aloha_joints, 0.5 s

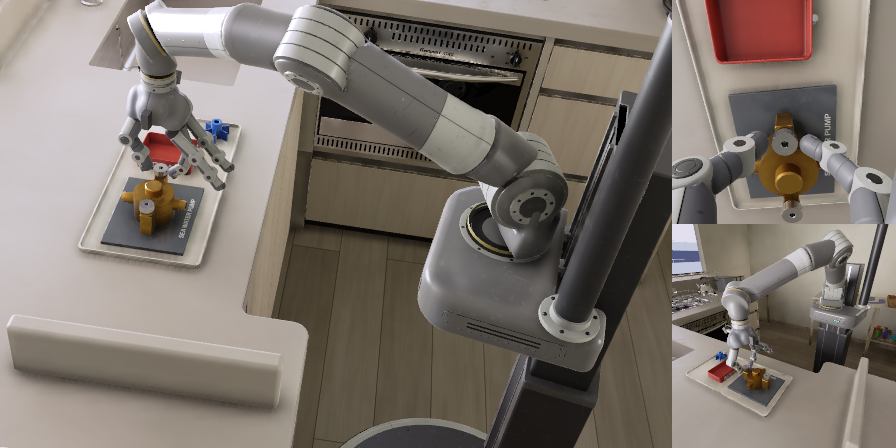R joints -25 55 -50 82 23 76 123, 695 -62 89, 0 1 -100, -100 -5 0, 31, tips 0 -28 175, 30 121 160, 0 27 178, -30 124 157. Torso joints 846. Camera 110 1155 1150, 15 -74 -66, -95 -29 11
[-0.432, 0.958, -0.871, 1.430, 0.406, 1.320, 2.144, 0.20, 0.000, -0.028, 0.175, 0.030, 0.121, 0.160, 0.000, 0.027, 0.178, -0.030, 0.124, 0.157, 0.846]

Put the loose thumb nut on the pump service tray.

[-0.519, 1.067, -1.067, 1.431, 0.547, 1.443, 2.842, 0.14, 0.000, -0.024, 0.176, 0.030, 0.125, 0.156, 0.000, 0.021, 0.178, -0.030, 0.124, 0.158, 0.846]
